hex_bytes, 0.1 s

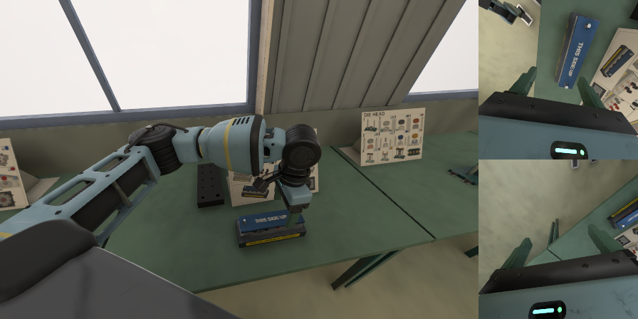R 466 197 48, 0 100 0, -94 0 34, 110. L 124 383 266, 1 100 -1, -17 1 99, 80. Base. Head 20 38. Camera 598, 0 61 79, 100 0 0

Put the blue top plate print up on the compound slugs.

done
